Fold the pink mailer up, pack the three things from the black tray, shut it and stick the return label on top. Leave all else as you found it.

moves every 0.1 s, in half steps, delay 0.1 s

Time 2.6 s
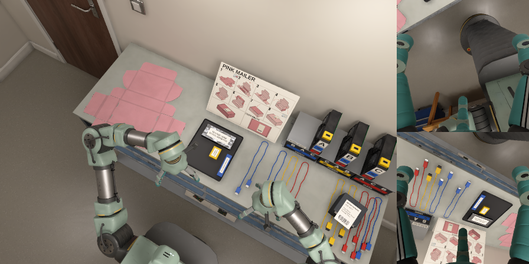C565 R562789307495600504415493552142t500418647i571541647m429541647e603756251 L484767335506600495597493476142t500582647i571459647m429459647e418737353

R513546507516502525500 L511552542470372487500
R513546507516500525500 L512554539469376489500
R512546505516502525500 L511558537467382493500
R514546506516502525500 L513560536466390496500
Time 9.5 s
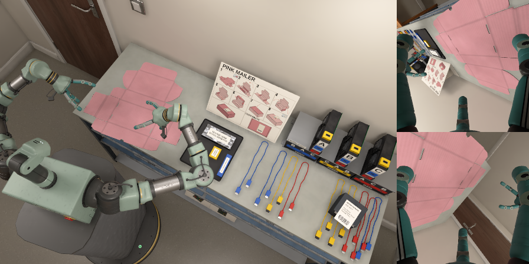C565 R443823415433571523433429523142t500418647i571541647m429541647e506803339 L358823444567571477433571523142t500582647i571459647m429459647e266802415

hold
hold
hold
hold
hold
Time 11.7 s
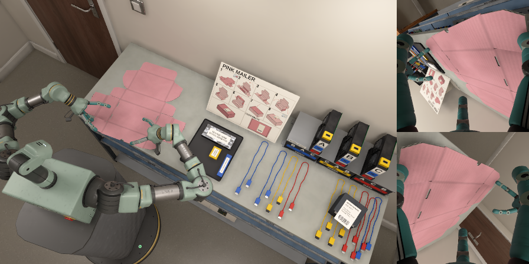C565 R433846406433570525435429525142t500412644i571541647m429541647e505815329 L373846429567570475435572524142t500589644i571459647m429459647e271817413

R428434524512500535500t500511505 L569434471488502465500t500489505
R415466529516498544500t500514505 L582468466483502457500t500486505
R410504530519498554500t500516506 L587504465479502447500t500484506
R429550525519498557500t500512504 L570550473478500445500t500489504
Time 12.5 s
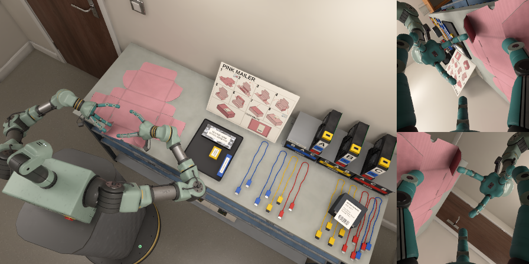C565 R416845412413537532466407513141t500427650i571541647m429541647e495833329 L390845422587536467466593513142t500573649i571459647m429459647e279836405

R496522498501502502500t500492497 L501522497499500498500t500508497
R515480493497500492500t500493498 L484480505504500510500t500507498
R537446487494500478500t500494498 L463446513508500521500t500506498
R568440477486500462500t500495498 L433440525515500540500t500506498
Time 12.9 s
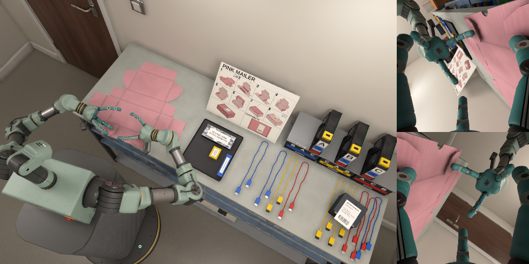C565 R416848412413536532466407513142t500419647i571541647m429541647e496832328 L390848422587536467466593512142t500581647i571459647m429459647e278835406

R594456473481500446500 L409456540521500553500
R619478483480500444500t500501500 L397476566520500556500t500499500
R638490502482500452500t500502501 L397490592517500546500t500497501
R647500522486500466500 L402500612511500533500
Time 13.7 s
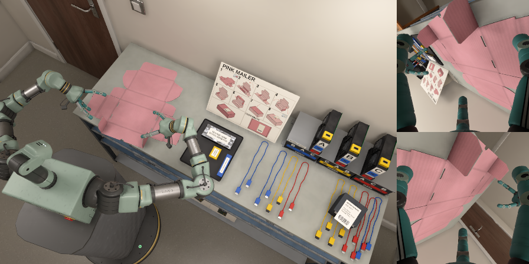C565 R454844414433570525435428525142t500418646i571541647m429541647e506810331 L363844448567569474435572524142t500582646i571459647m429459647e272811416

R556512522 L472512553
L488504519
hold
hold
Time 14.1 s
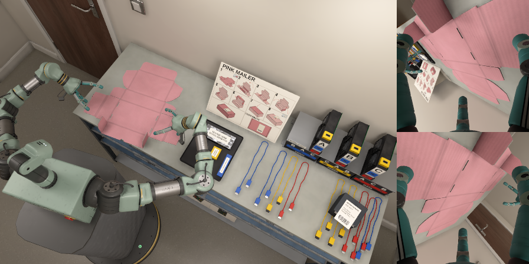C565 R463846418433570524434429525142t500418646i571541647m429541647e506809333 L358847457566570475434571525142t500582646i571459647m429459647e274810418

hold
R512524504 L494522513
R525546510502502499500 L490544522
R522558510 L490556522
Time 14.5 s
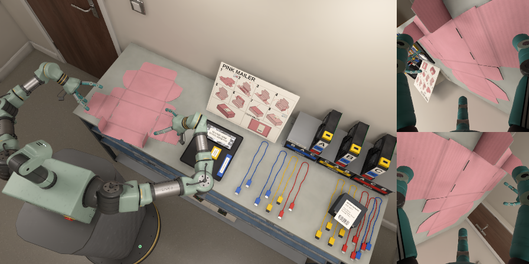C565 R464848418434571525434429525142t500418646i571541647m429541647e505810333 L358848458566571475434571525142t500582646i571459647m429459647e274811418

R511550507 L498548513
R492530505 L509530499
R480510505 L518510491
R482490504 L517492489
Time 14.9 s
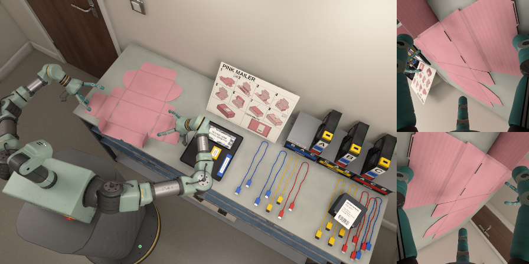C565 R466855420434571525434429525142t500418646i571541647m429541647e504813334 L358855461566571475434571525142t500582646i571459647m429459647e276813418

R482482502 L514482489
R484478489t500501501 L505478481t500498501
R480476472t500503502 L496474467t500496502
R478476457t500506503 L488476454t500494503
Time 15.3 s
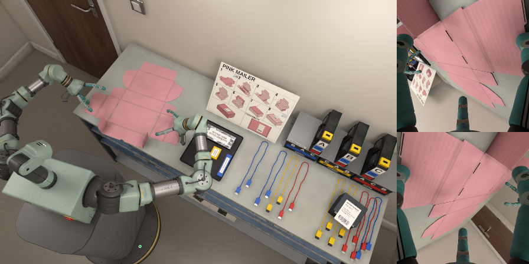C565 R464853420435571525433430525142t500413645i571541647m429541647e505812333 L359853459566571475433570525142t500586645i571459647m429459647e275812418

R474474450t500507503 L488476446t500493503
R472464463t500508504 L497466453t500492503
R468452482t500509504 L512454467t500492503
R459442502t500510504 L530442477499500498500t500490503
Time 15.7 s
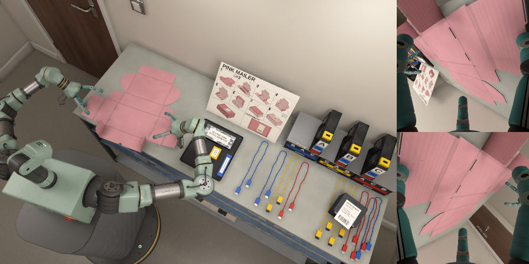C565 R461849414435572526433430525142t500412645i571541647m429541647e507810328 L358850452566571476433570525142t500587645i571459647m429459647e270811415

R449440513t500512504 L547438478t500489504
R435444521t500514505 L563442473t500487505
R426452525t500516505 L573452469t500486505
R418468527500498504500t500518506 L578470466t500484506
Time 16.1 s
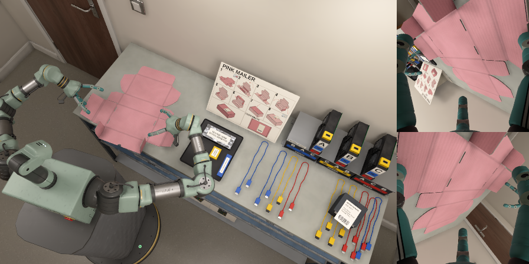C565 R455841415436573525432431526142t500411644i571541647m429541647e506808333 L363841450565573476432569525142t500588644i571459647m429459647e273808418

R414486528t500519506 L580488467t500483506
R416506528t500516505 L579506468t500485505
R426516525 L573516469
R448510516t500495499 L552510477t500501500
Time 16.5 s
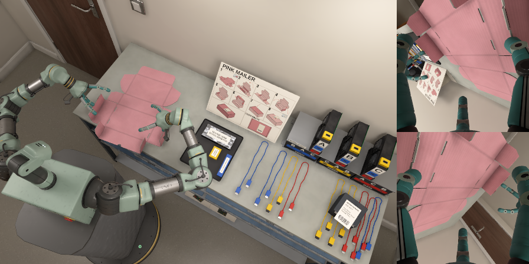C565 R443839420436573524432431526140t500430650i571541647m429541647e503810341 L375838446564573476432569525140t500570650i571459647m429459647e280810421

R474498504t500489497 L524500485t500508498
R514478492t500489497 L485478502t500511497
R548460489t500493498 L456462520
R564462508 L456460546t500505498
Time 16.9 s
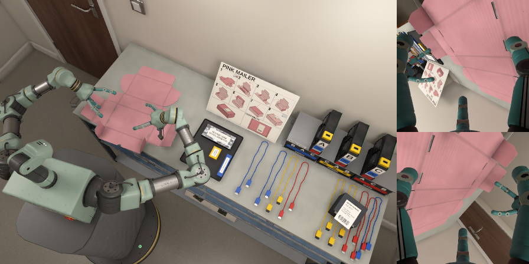C565 R440838421434571525433430525142t500420647i571541647m429541647e503810341 L378838444566571475433570525142t500579648i571459647m429459647e280810421

R564474538 L475474570t500502499
R561490582 L505490603
R560506616 L530508628
R553540627 L544542632
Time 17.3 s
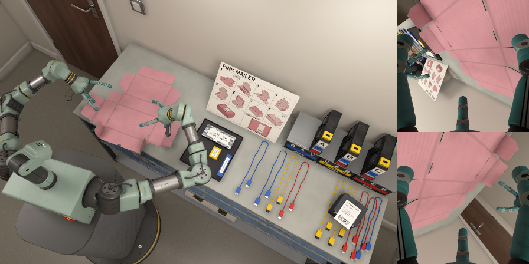C565 R450835427434571525434430525142t500418647i571541647m429541647e501807347 L375835455566571475434571525142t500582647i571459647m429459647e286806425

R544572616 L544572616
R525570579 L531570577
R514546541 L515544540503498501500
L505516511
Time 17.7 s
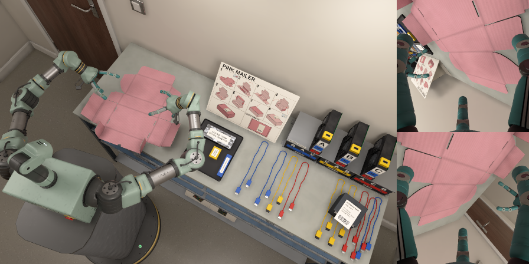C565 R456844445434571524434429525142t500418647i571541647m429541647e494808359 L381844473566570474434571524142t500582647i571459647m429459647e302805429

L499502498
hold
hold
hold
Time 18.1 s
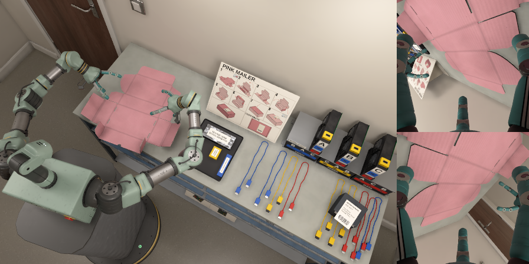C565 R457845445434571525433430525142t500418647i571541647m429541647e494808360 L381845473566571476434571525142t500582647i571459647m429459647e302805429

hold
L499498498
hold
L499498498
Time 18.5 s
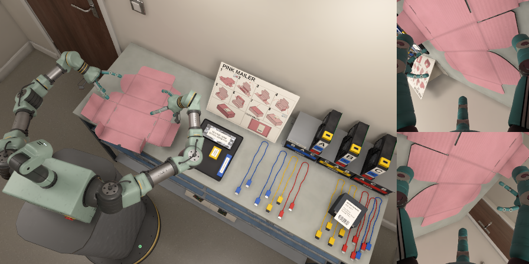C565 R457845446434571525433430525142t500418647i571541647m429541647e494808360 L382845474566571476434571525142t500582647i571459647m429459647e302805429

hold
hold
hold
hold
R491526501 L506526494
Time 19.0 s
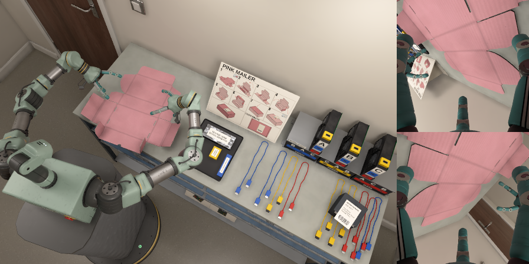C565 R457845446434571525433430525142t500418647i571541647m429541647e494808360 L382846474566571476434571525142t500582647i571459647m429459647e302805429

R486552504501500502500 L512552493500502500500
R484562505 L514564492
R486552504 L513554494
R481530507 L518530491
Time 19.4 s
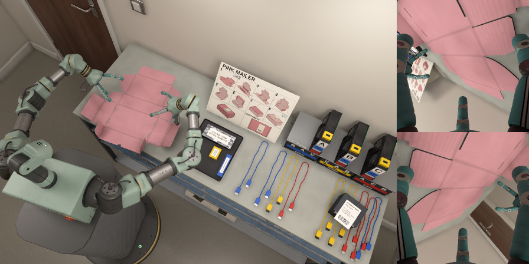C565 R455853447434571525434429525142t500418647i571541647m429541647e492812361 L384853473566571475434571525142t500582647i571459647m429459647e305809429

R472510508 L525510487
R473490505 L524488485
R479474504 L518474487
R482456504501500502500 L515456491499500498500
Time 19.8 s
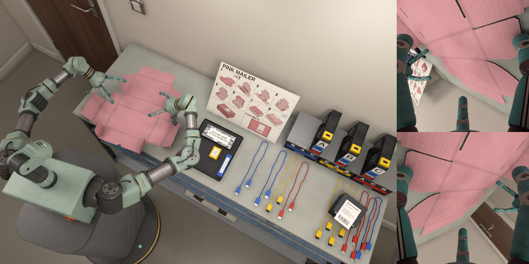C565 R452854448434571525434430525142t500415646i571541647m429541647e490813362 L387854472565571475433570525142t500585646i571459647m429459647e307810429

R480440505502500503500t500503501 L517440489499500494500
R471426506504500510500 L527424486495500489500t500495502
R461416510508500516500t500507502 L535416481494500483500t500493503
R444420516509500525500t500509503 L552420475491500475500t500491503
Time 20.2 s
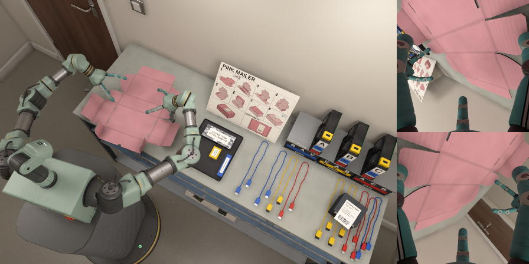C565 R449845449433569526435428524142t500411644i571541647m429541647e491810363 L390845472568569475435572524142t500589644i571459647m429459647e306806430

R429432523514500534500t500511504 L568432470486500466500t500489504
R415462527515498543500t500512505 L581462464483502457500t500487505
R409500531517498551500t500513505 L589498461478502450500t500486505
R429542525517500553500t500507502 L569544471477500448500t500493503
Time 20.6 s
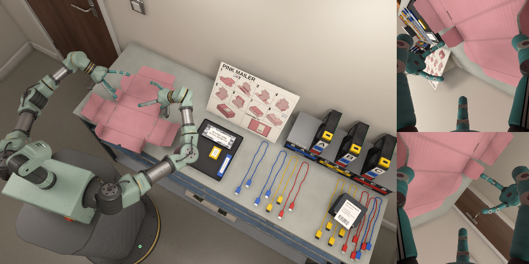C565 R438836453422555530448417519142t500426649i571541647m429541647e488813366 L400836467578555471449583520142t500574649i571459647m429459647e311809429

R457564515516502549500t500499500 L542566484480498453500t500501500
R480572505514502534500t500495499 L517572489488498465500t500505499
R488568500t500491498 L506568491t500509497
R492546498t500491497 L505546492t500509497
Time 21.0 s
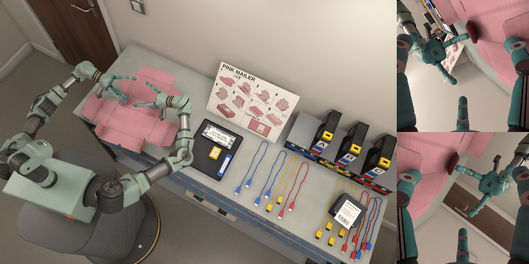C565 R433845455413536533467407512142t500425649i571541647m429541647e481825365 L406845465587536467466593513142t500575649i571459647m429459647e315821425

Rt500492497 Lt500508497
Rt500493498 Lt500507498
Rt500495498 Lt500506498
Rt500496498
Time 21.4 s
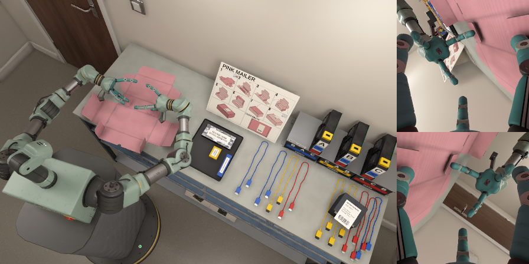C565 R432848455412534533468406512142t500419647i571541647m429541647e480827365 L407848465588534467468594512142t500580647i571459647m429459647e317822425

Rt500496498
Lt500505498
hold
R502492496499500498500t500502500i497498500m503498500 L493494497499500503500t500506497
R519458488493500485500t500512500i490494500m510494500 L474460504505500516500e483474511
R538420479488500470500i490494500m510494500 L453422508512500530500
R549398458483500454500t500510500i491495500m509495500e564408489 L442398501521500553500
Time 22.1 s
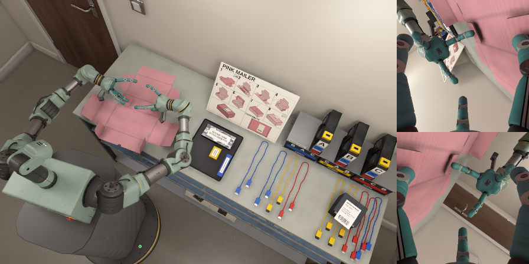C565 R433847455413537533465407513133t500425647i564537647m436537647e483823364 L406847465587538467465593513142t500585645i571459647m429459647e314820426

R550404433481500451500t500507500i491495500m509495500 L443404484526500569500t500499501
R532432396t500505500i491495500m509495500 L462436453529500574500t500497502
R515460361493500485500t500505500i491495500m509495500 L485470427527500570500t500496502
R492482328502500503500t500506500i491495500m509495500 L507498409525500562500
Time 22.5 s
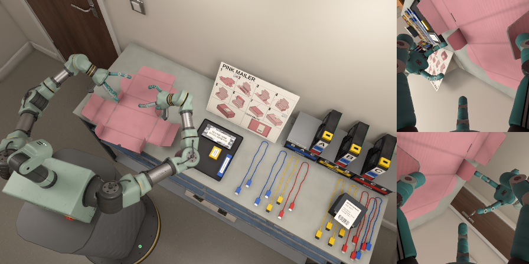C565 R441834445424558529445419521110t500435647i554531647m446531647e495813356 L397835463569568474437574524142t500584646i571459647m429459647e306805430

R476492306505500516500t500507500i491495500m509495500 L522512399520500556500
R463498297508498521500t500508500i491495500m509495500 L530520408518500552500
R453504299508498524500t500508500i490494500m510494500 L533528421519500549500
R445520301510498527500t500508500i490494500m510494500e535488309 L535540438518500548500
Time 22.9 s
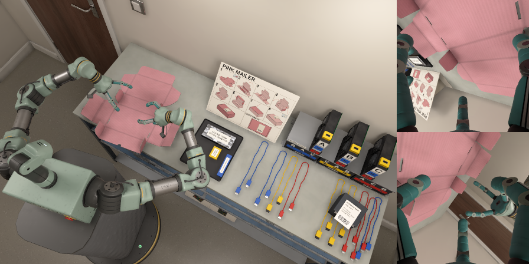C565 R438833417421553531451415519089t500443647i544525647m456525647e504817328 L400837449545588483418548531142t500582646i571459647m429459647e311797432

R439536307511498529500t500508500i490494500m510494500e531452318 L535556450518500545500
R445556332510498531500t500508500i489494500m511494500e519450345 L537574461516500544500
R449570369511500533500t500511500i495497500m505497500e502478386 L539592464517500543500
R431584434511500533500t500512500i495497500m505497500 L539610469516500544500
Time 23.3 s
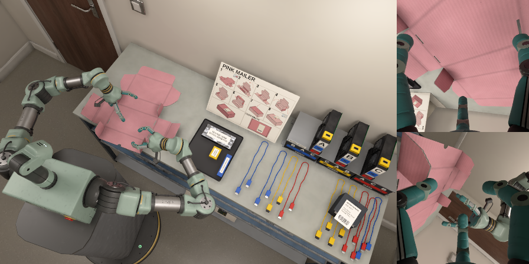C565 R429838388414539533464408513065t500453647i532519647m468519647e507811302 L405846442523597491409524534142t500582646i571459647m429459647e325794433

R406590492511500529500t500512500m503498500 L540620473516500542500
R411572520508500521500t500503499i493496498m506496498 L528594480513500532500
R437544520t500510497i484491494m516491494 L517558489
Rt500503499i497498499m503498499 L504522495
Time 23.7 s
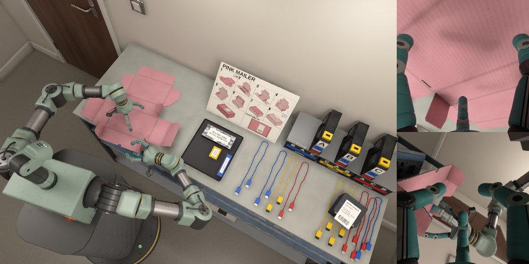C565 R418851385409523535478403508050t500464647i527516646m473515646e501826303 L410863438502600499406502535142t500582646i571459647m429459647e340798429

Rt500510498i492495497m508495497
R493498497500500500500t500499502i508505503m492505503
Rt500498501
hold
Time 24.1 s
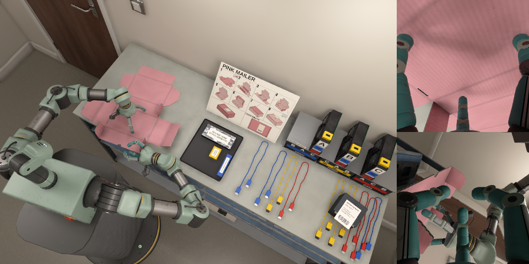C565 R415852386409522535479403508038t500470646i522513645m478513645e501827304 L411865438500600500407500535142t500582646i571459647m429459647e341798429

R502498503 L498510501
R503498505 L498522501
R505498508500498500500 L497534499
R505498511 L497536499
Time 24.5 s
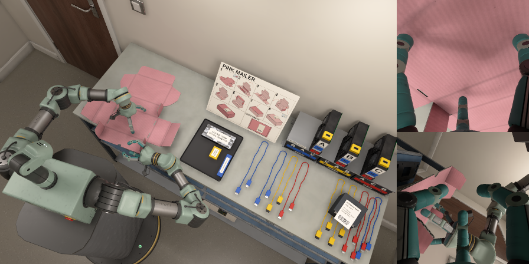C565 R416852386409522535479403508048t500467646i527516647m472516647e501827304 L411867438500600500406500535142t500582646i571459647m429459647e341800429

R508498521 L499528498
R511496533 L497518499
R512488538
R512478538 Lt500498501
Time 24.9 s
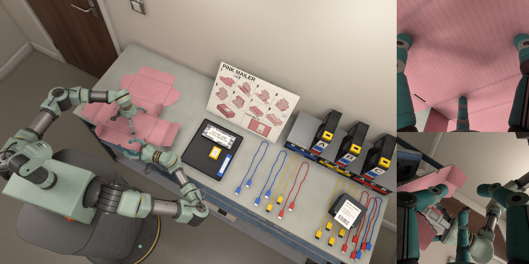C565 R417852390409522534479402507048t500467646i528516647m472516647e500828307 L411869438500600500406500535142t500583646i572459646m429459646e342801428

R510468536
R513462539 Li498500501
R517458551 Lt500497501i498500501
R521458560
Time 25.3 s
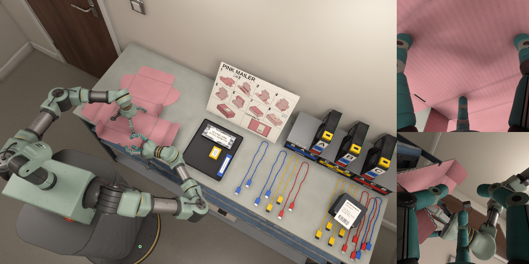C565 R419848395409522534480402509048t500468646i528516647m472516647e501827312 L411869439500600500406500535142t500583646i572458646m428459646e342801428

R525462571t500500501
R528472579 Li499502501m503499501
R528484584 Lt500496502
R527498582 Li499503501m504499501
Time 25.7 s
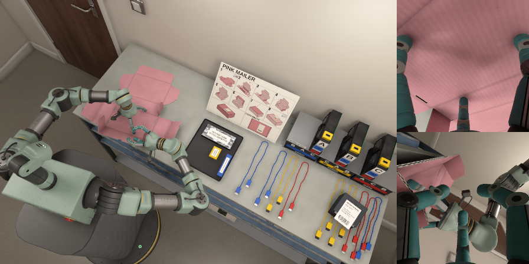C565 R423842404409522534480403509046t500471646i528516647m472516647e501827320 L411869439500600500406500535142t500583646i571457646m427460646e342801428

R524508572t500494501
R521516560t500492501 L497514495i499504501m505499502
R514518538t500491501 L497492495
Rt500489501 L496462493t500496502i499505501
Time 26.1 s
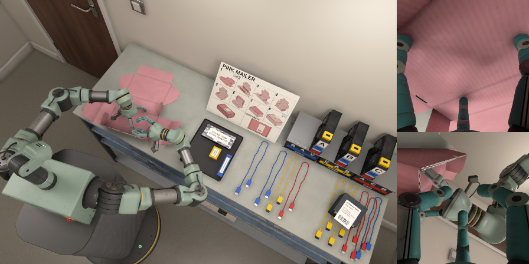C565 R427842415409523534479403508044t500474646i528516647m472516647e499828328 L411869439500600500406500535142t500583646i571457646m427459646e342801428

R501512506t500488501 L497422495t500496502m506498502
Rt500487502 L497384495t500498501i500502501
Rt500487502 L494372490t500502499i501499500m499501500
Rt500487502 L488384477i501498500m497501499
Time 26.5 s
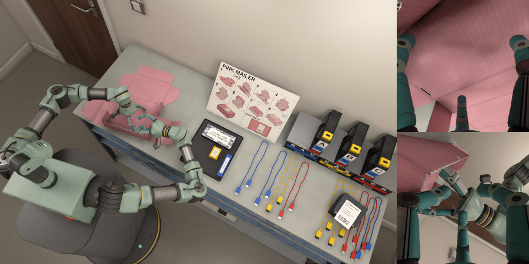C565 R428842417409523534478403507046t500471646i528516647m472516647e498828329 L411858438500600500406500535142t500579648i571461647m432458648e341792430

L477422448497500499500
Rt500488501 L468464421493498500500
Rt500488501 L469522423492500498500
L477572444
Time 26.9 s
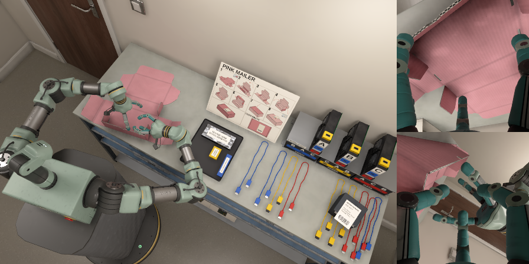C565 R428842417409523534478403507048t500469646i528516647m472516647e498828329 L408847431500600499406501535142t500581647i571460647m429459647e337788431

L487604471497500499500
L495616489
Rt500489502 L498604497
L499584498
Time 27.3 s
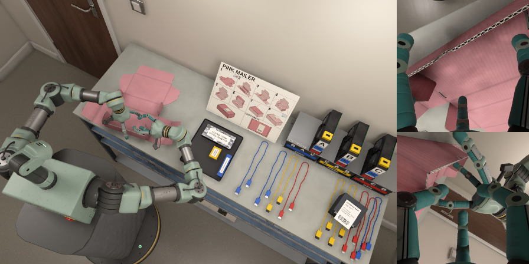C565 R427843417409523534478403507048t500467646i528516647m472516647e498828329 L406862426501600497406502535142t500582647i571460647m429459647e336799430

L497554499
hold
Lt500499500
Li500499499
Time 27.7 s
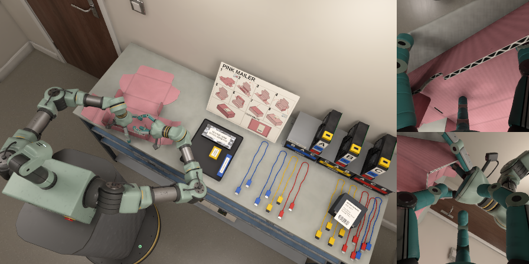C565 R427842417409522534479403507049t500466647i528516647m472516647e498828329 L407869426500600498406501535142t500583646i571460647m429459647e337802429

Rt500491501
hold
R500508500 Li499499500
R525486506498498501500t500491501 Lt500498501
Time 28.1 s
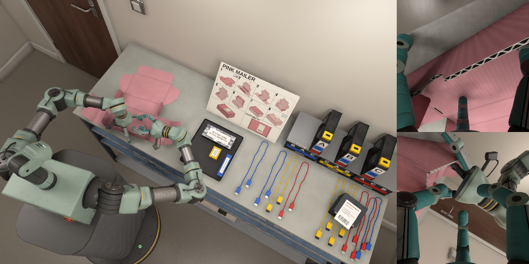C565 R427842417409522534479403507049t500467647i528516647m472516647e498828329 L407869426500600499406501535142t500583646i571459646m429459647e337802429

R554464518498494501500
R580456554t500492501 Li500501500
R592460596t500499500 Lm501501500
R584478632508502497500t500507499
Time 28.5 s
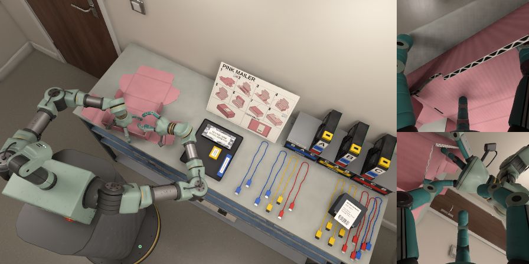C565 R437838423408522532479403507054t500459648i528516647m472516647e499824335 L407869426500600500406500535142t500583646i571459646m429459647e336802429

R570494654518510491500t500508499 Lt500497502i500500501m501500500
R557506665529516487500t500507499
R547518666534522483500 Lt500496502i499500501
R536528652532522483500
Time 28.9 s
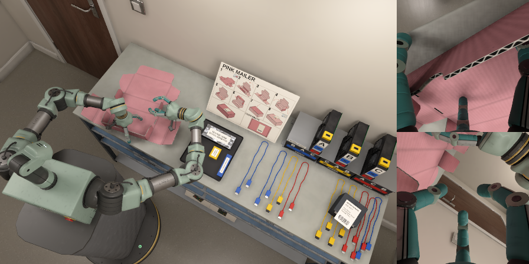C565 R448838447411522539475403497049t500467647i528516647m472516647e491822354 L407869426500600499406500535142t500583647i573459646m428459646e337802429

R522540634525522484500 Lt500496501i497501501
R491566611509526492500
R459590589493534500500 Lt500496501i497500501
R446582545486530504500 Lm502501501
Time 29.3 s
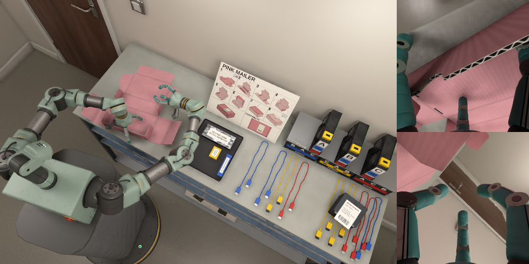C565 R449846466417523552469405493048t500467646i528516647m472516647e480822368 L407869426500600499406500535142t500583646i571459647m428459646e337802429

R453554501489522505500 Lt500495502
R469518472497508502500
R480498460502498499500 Lm502501502
R484482463507488496500
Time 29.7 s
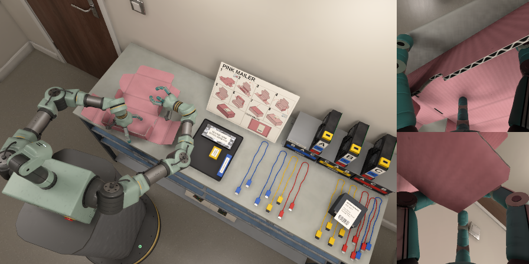C565 R444852466422524557470405499048t500467646i528516647m472516647e480829363 L407869426500600500406500535142t500583646i571459647m428459646e337802429

R482474464510482494500 Li498501501
R481470458512478493500 Lm502501501
R481466451516476492500 Lt500494502
R479468440518474491500 Li499501500
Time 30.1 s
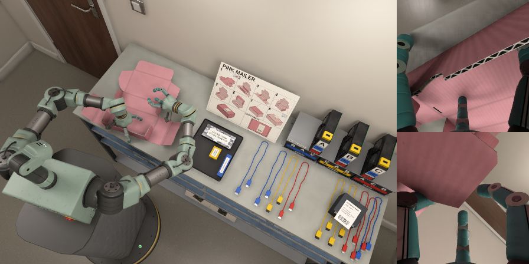C565 R442848461417523551467406489049t500467647i528516647m472516647e483828361 L407869426500600500406500535142t500583646i571459647m430458647e336802430

R474470431524472490500
R473476423528470488500t500501500 Lm500503500
R472484416534468486500e518512461
R472494414537468487500 Li499499500m499504500
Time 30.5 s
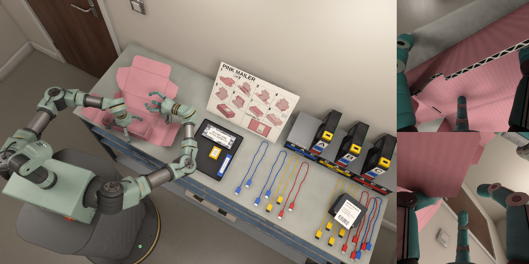C565 R438843451412522541464412470048t500468646i528516647m472516647e487827356 L406869426500600499407500535142t500583646i570460647m430457647e336802429

R474504413539468487500 Lt500493503
R473512415536474490500
R474520417531480490500 Li500499501m499504501
R476526428522488494500 Lm499505501
